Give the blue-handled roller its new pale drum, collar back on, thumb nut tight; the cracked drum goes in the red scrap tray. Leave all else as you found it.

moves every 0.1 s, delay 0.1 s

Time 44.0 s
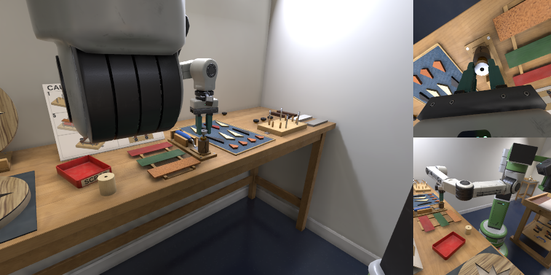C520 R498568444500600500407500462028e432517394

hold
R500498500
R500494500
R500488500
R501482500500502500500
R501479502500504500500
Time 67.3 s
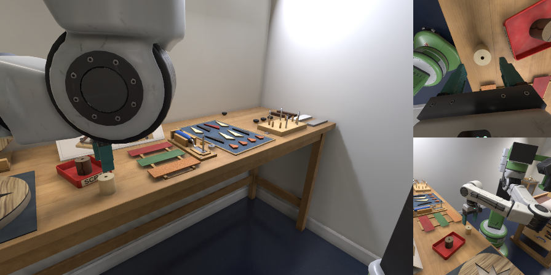C520 R430570381500600500439500579070e384518313

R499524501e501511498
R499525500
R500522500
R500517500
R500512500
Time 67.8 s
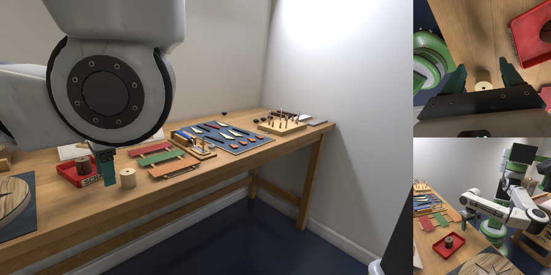C520 R430582381500600500439500579070e384525312

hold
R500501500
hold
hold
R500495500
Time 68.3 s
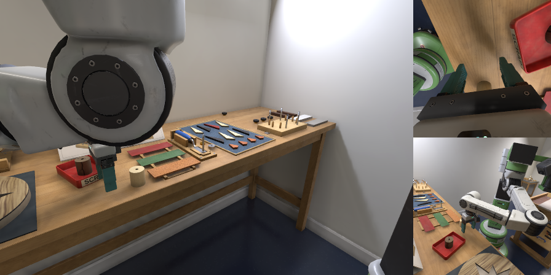C520 R430585381500600500439500579070e385527312

R500488500
R500477500
R501467500
R501461500
R501460500e497473505
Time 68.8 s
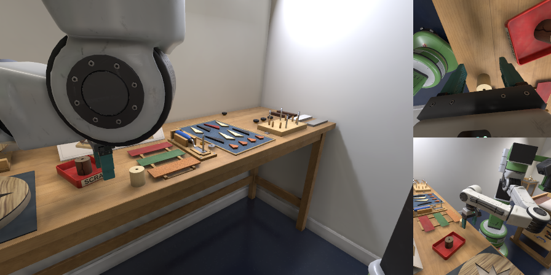C520 R430574381500600500439500579070e384522313

R500465500
R500471500
R500479500
R500487500
R500494500
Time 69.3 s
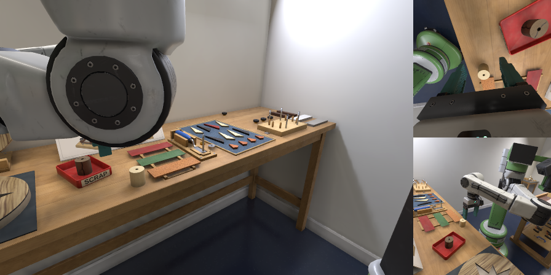C520 R430558381500600500439500579070e383511314

hold
hold
hold
R503503502
R508507504
R514512509
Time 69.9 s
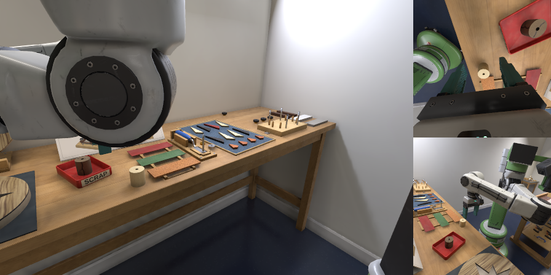C520 R430558382500600500439500579070e383511315

R519516512
R522519514
R523520515
R523520515
R523521514
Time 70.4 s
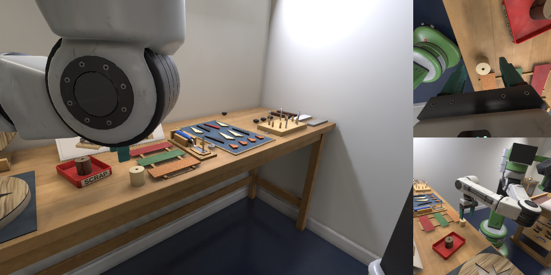C520 R440566388500600500439500579070e384516327

R517523511e506510521
R511525507
R505521503
R502517501
R500514500
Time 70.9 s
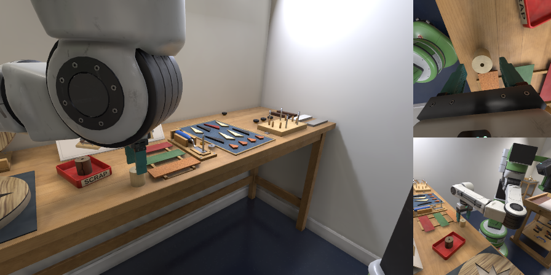C520 R448579392500600500439500579070e387522337

R500513500
R500510500
R500506500
R500502500
hold
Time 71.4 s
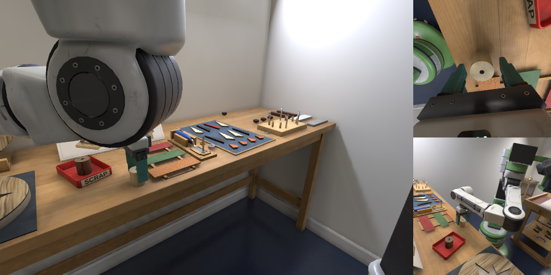C520 R448585392500600500439500579070e388526336

hold
R500500500500500500460
R500500500500500500460
R500500500500500500460
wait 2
R501499500500500500460
R501499500500500500460
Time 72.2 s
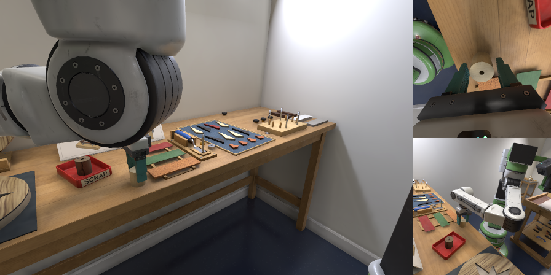C520 R448585393500600500439500579054e388526336

R500500500500500500460
R500500500500500500490
R500500499500500500490
R500498500500500500490
R500494500
R500487500
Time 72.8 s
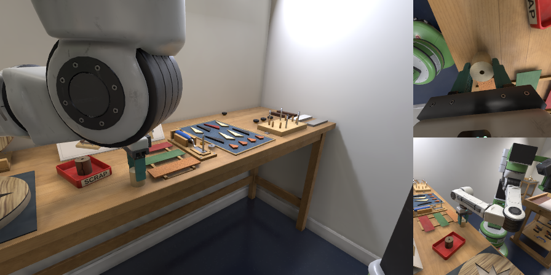C520 R448585392500600500439500579043e388526336

R501480500
R501473501
R502468502e499479507
R505464505
R508461509
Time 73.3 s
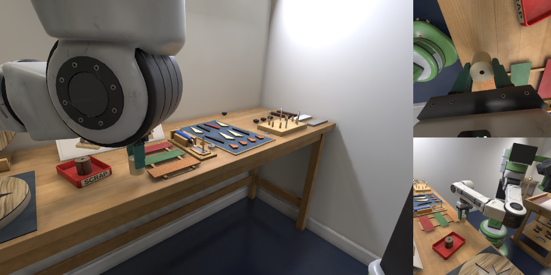C520 R449573393500600500439500579043e387520338

R512459512
R515457515
R518460518
R521467522e514463530
R525477527e518461532
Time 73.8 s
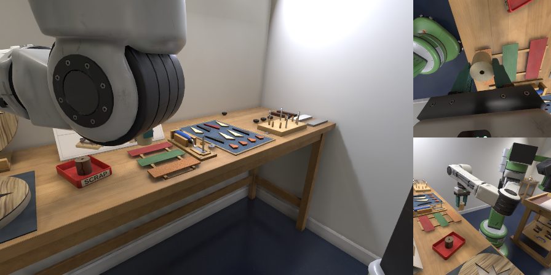C520 R455552400500600500439500579043e391507350

R529486531e523475537
R532494534e526490540
R534498536
R534500537
R534500537
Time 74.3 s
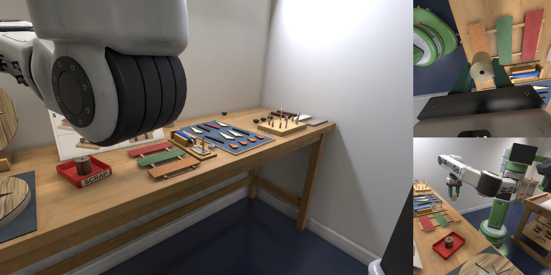C520 R471545416500600500439500579043e404496370

R535500537e535498535
R535500537e536497532
R534500536e538498530
R533502535e538500527
R528505531
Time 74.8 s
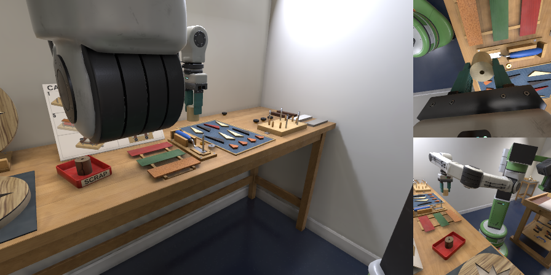C520 R490545435500600499439500579043e423495388

R521510524
R514512515
R507511508
R502507503
hold
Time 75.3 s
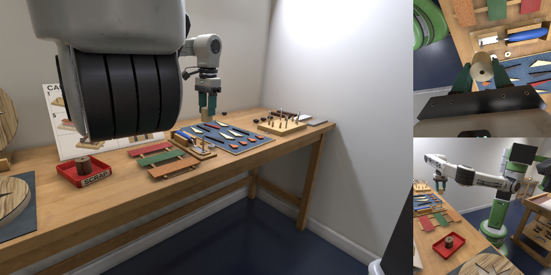C520 R501550446500600500439500579043e436498396

hold
hold
R499502499
R497505497499500499500
R495511496498500499500
R493516495498500498500
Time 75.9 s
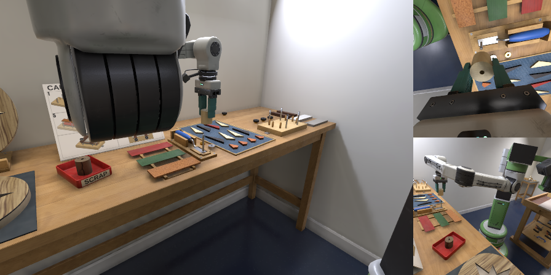C520 R500552446500600500439501579043e435499396

R495519495497500498500
R496520497497500498500e494512497
R498518499498500498500e499509500
R499515500
R500511500500500500500
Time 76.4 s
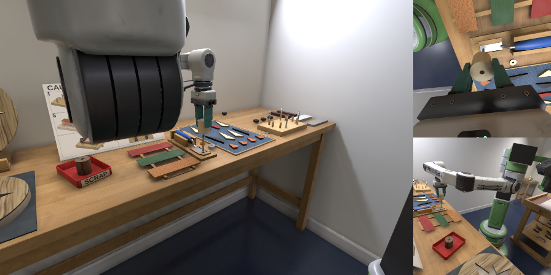C520 R498561444504600495439506579043e432505394

R500507500
R500506500
R500506500501500501500
R501505499503500502500
R502504499505500503500
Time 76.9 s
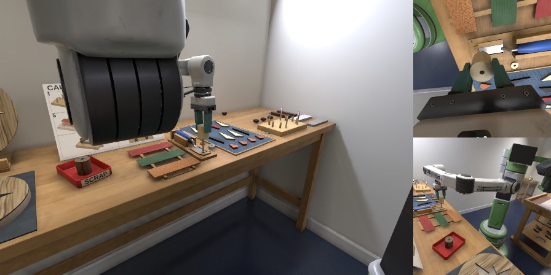C520 R497566445503600495439506579043e432508394

R501502499504500503500
hold
hold
R500503500
R500509500
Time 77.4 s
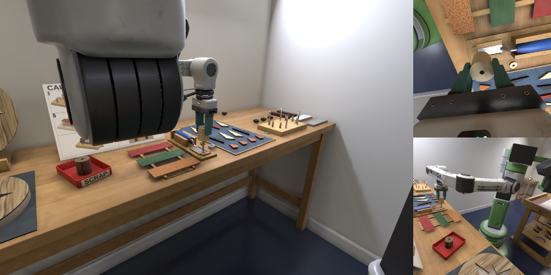C520 R498567444500600500439500579043e432507394

R500517500
R500522500
R501523500e501510500
R500520500e501507500
R500514500
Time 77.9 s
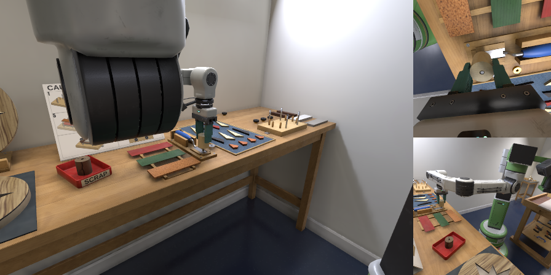C520 R498576444500600500439500579043e432512394

R500508499500500500521
hold
hold
hold
hold
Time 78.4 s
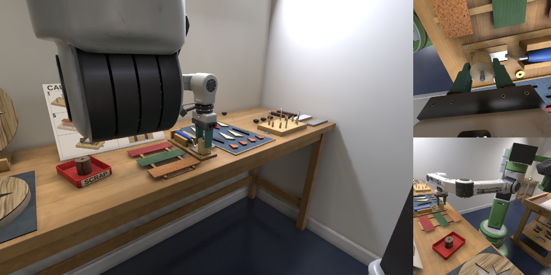C520 R498580444500600500439500579050e432514394

R500500500
hold
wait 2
R500497500
R500493500
R500487500
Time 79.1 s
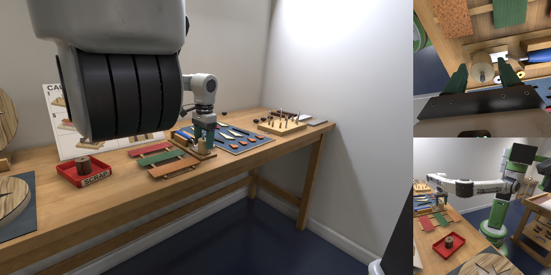C520 R498580444500600500439500579064e432514394

R500481500
R500476500
R501475500
R500478503
R500481509500500500478
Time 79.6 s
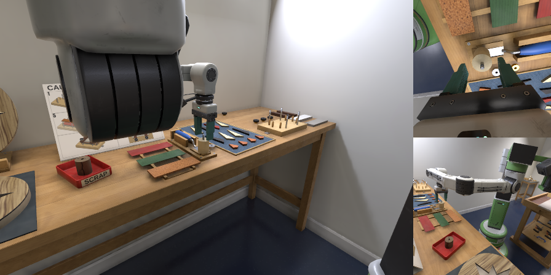C520 R498570444500600500439500579064e432509394

R499491517e510491505
R499501525
R498510533
R497517538500500500500
R497521539
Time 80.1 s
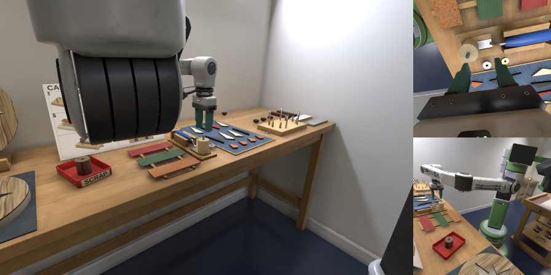C520 R498567455500600500439500579047e438507397

R498523537
R498523531
R499523523
R499518514e515506503
R500512506
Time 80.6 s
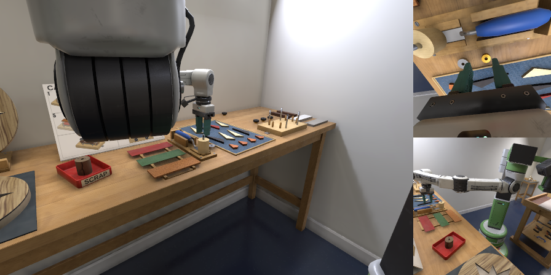C520 R497579472500600499439501579042e453515402

R500505502
hold
hold
hold
R499504500
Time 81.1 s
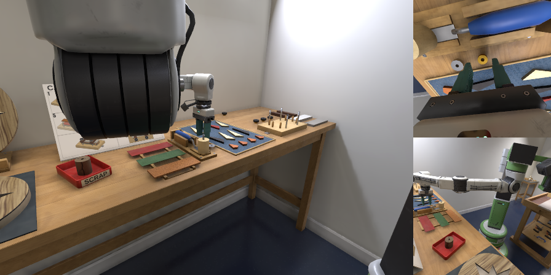C520 R497582474500600500439500579042e456515403

R499508500
R500515500
R500519500
R500517500
R500511500
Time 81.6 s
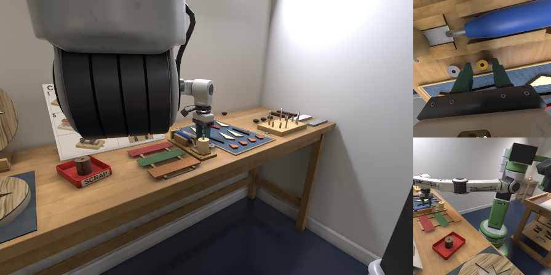C520 R496589474500600500439500579042e456519403

hold
R500502500
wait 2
R500499500500500500460
R500499500500500500460
R500499500500500500460
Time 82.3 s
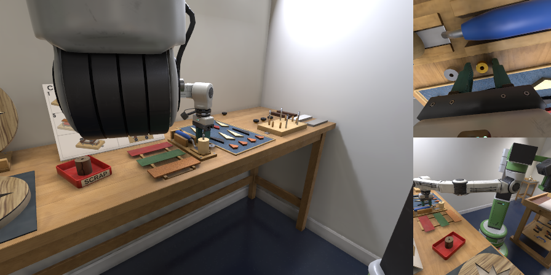C520 R496591474500600500439500579042e457521402

hold
R500500500500500500465
hold
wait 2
R500499499
R500493499
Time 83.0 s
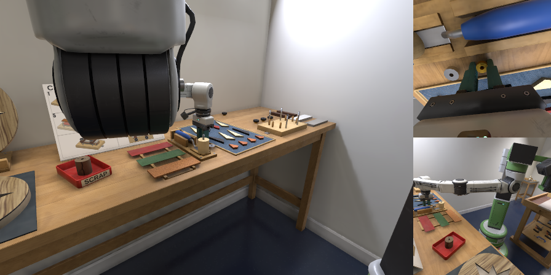C520 R496591474500600500439500579023e457521402

R500485500
R501475499
R501467496
R500460492e488476500
R500457489
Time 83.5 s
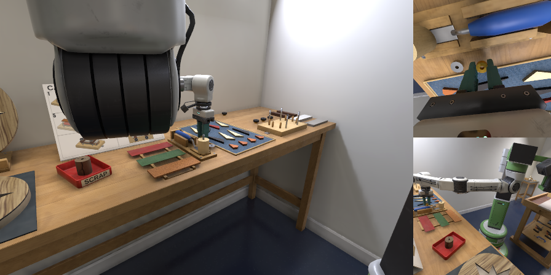C520 R497582473500600500439500579023e454516402

R501454485
R502454482
R502461476
R502471470e477481490
R502483463
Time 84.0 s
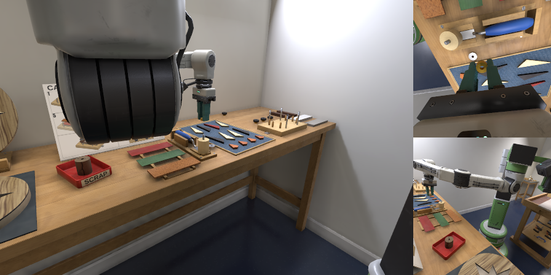C520 R497559464500600500439500579023e445503400

R503494459
R502505463
R502511472
R501512483
R501510492
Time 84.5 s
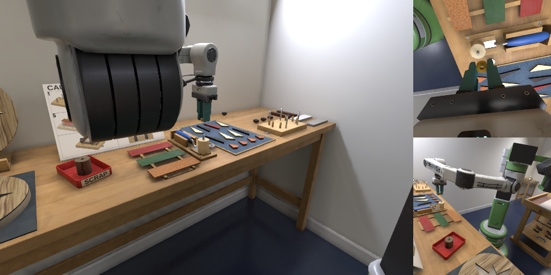C520 R498557446500600500439499579023e433502395

hold
R500502500
hold
hold
R500504500499500499500
R501508500498500498500
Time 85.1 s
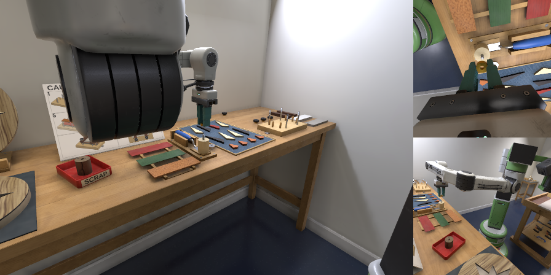C520 R498559444500600500439500579023e432503394

R500515500497500498500e499510500
R500520500497500497500e500510501
R500520500498500498500e500511500
R500516500499500499500
R500510500
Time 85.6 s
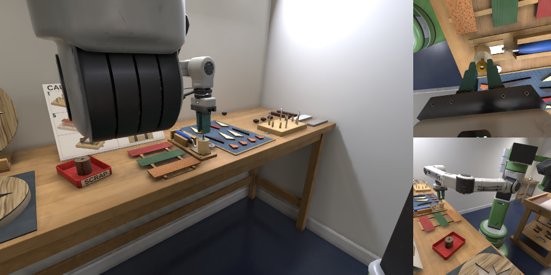C520 R498568444504600495439506579023e432509394

R500508501
R500506501
R500506500501500501500
R500507500503500503500
R501507499505500503500
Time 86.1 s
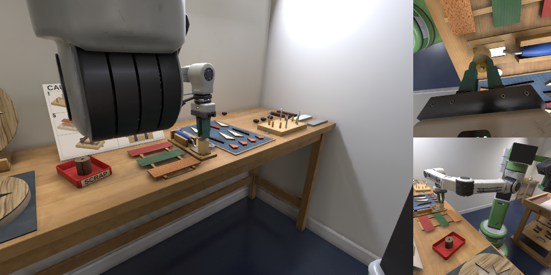C520 R498572444503600496439506579023e432511394

R501503499504500502500
R500501499
R500501500
hold
R500501500500500500513
hold
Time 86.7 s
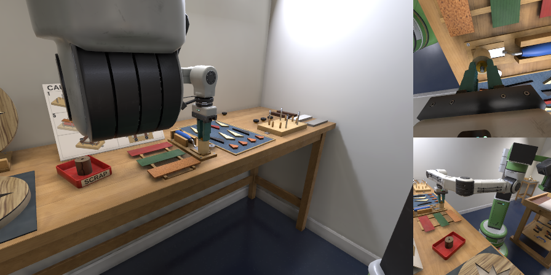C520 R498574444500600500439500579023e432511394

hold
hold
hold
hold
hold
R500497500
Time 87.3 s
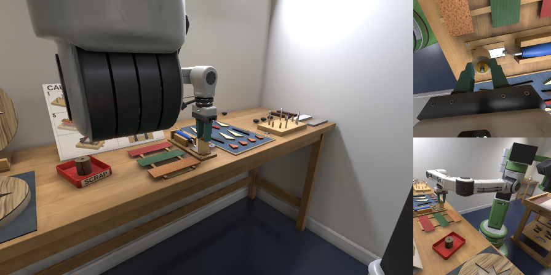C520 R498574444500600500439500579036e432511394

R500494500
R500488500
R500483500
R502481503
R504484507500500500512
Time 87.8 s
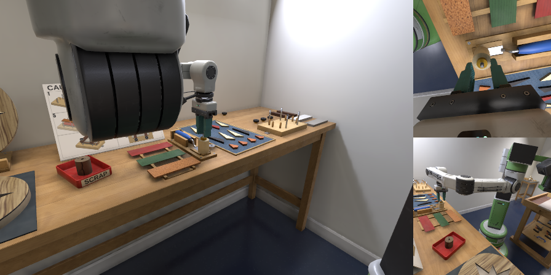C520 R498568444500600501439500579036e432509394

R507494514e514494508
R510506521e520500511
R512518527e528508514
R513525529e531514514
R511527525e527514511
